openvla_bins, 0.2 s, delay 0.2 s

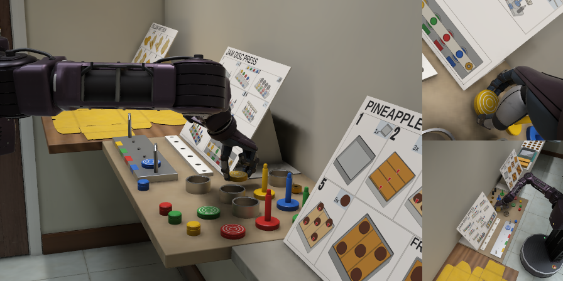R 60 75 1319, -1 96 27, 83 -14 53, 40, tips 13 12 104, 20 64 105, 5 65 105, -8 34 51, -17 33 46. Base. Camera 463, 1 -96 -27

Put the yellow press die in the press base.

100 118 146 128 128 128 79 128 128 128 128 129 128 128 128 128 128 128 127 128 129 128 128 128 128
